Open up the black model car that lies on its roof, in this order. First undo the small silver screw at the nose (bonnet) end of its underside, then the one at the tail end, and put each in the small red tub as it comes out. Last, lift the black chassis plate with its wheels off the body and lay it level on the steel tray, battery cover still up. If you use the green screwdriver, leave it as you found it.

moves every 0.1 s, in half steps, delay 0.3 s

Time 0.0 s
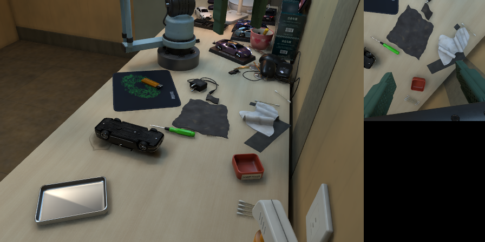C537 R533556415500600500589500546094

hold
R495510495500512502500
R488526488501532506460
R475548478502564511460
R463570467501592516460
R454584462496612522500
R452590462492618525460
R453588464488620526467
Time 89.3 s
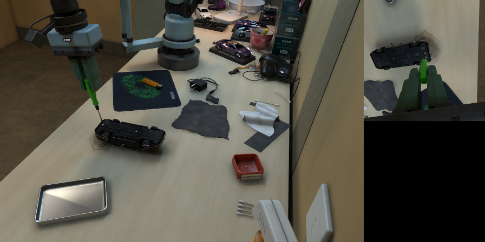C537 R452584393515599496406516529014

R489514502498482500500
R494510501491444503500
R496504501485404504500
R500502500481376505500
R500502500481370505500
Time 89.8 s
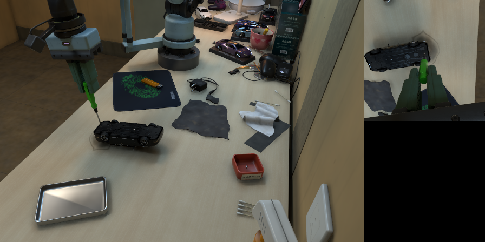C537 R450586393515599496404516525014

R500502500481370505500
R500500500481370505500
R500500498481368505500
R500502498481370505500
R498502498481368505500
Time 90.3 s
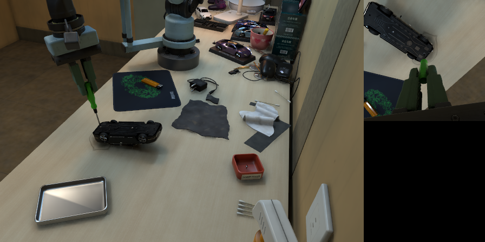C537 R450587394515599496423509437014

R500502500481368505500
R500502500481368503500
R500502500481368505500
R500500498481368505500
R502500498479370505500
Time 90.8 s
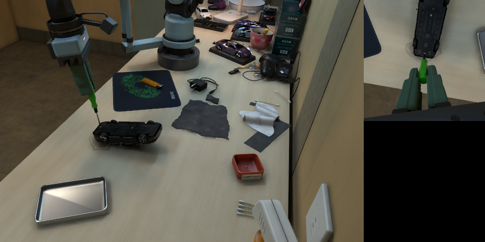C537 R450587393515599496519493402014

R502500500481370505500
R502502500481368505500
R500502500481368505500
R500500498481368505500
R502500500479368505500
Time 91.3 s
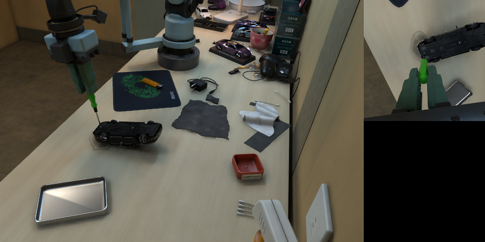C537 R450586393515599496595484472014

R502500500479368505500
R500502500481368505500
R500502500481368505500
R500502500481368505500
R502500502479370505500
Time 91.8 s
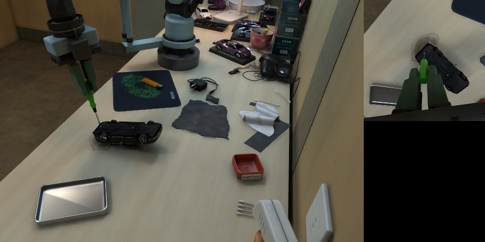C537 R450586393515599496569493572014

R502500502479370505500
R502500502481372505500
R502498498485394506500
R506494499487420504500
R509490497492456501500
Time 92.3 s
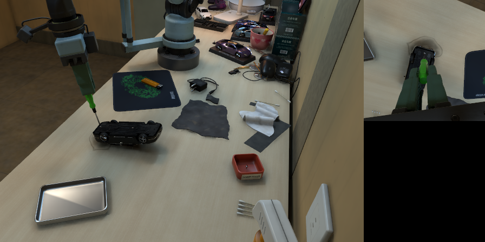C537 R450586393515599496469509595014

R509486497498486500500
R507488497506536499500
R504492499512580498500
R500498500517612497500
R500500500519626495500
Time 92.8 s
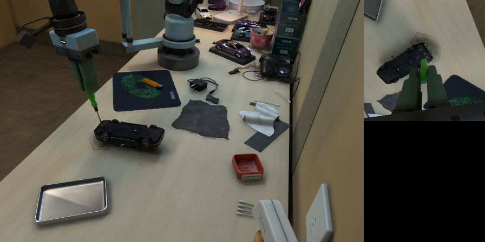C537 R452585393515599496423515562014

R500500500519630495500
R500500500519630495500
R500500498519630495500
R498500498519630493500
R498500500519630493500
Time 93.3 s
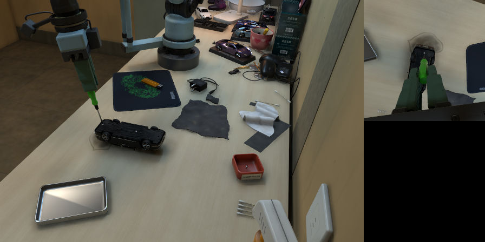C537 R452584393515599496496505600014

R498500502521630495500
R500500500521632495500
R500500500521632495500
R500500500519630495500
R498500500519630495500
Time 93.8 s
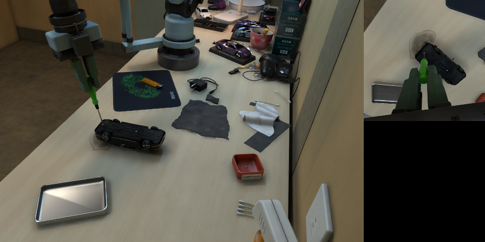C537 R452584393515599496585489551014

R498500500519632495500
R498500500519632495500
R500500502519630495500
R500500502519632495500
R500500502519632495500
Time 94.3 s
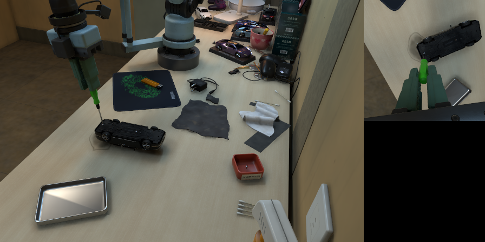C537 R452584393515599496584485447014

R500500500519632495500
R502500500519630495500
R502500500519630493500
R502500500519632493500
R500498502519632495500
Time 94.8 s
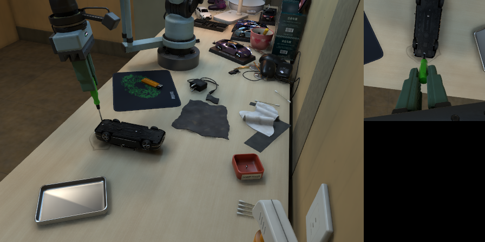C537 R451584393515599496492497400014

R500498500521632495500
R502500500521628495500
R502500500519620495500
R502500500515602496500
R500500500509564497500
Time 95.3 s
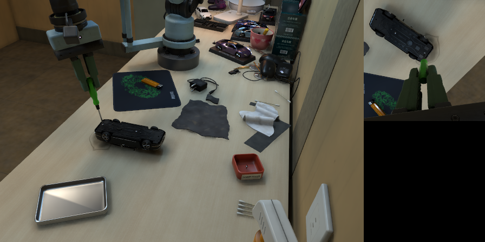C537 R452584393515599496409512460014

hold
R500500500502506500500
hold
R500500500500500500500
hold
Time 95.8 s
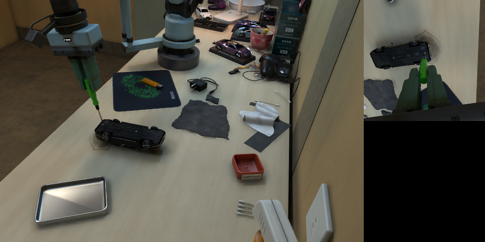C537 R452584393515599496406516529014

R498502500
R498506500
R496508499500502500500
R492512501500498500500
R489512502498488502500
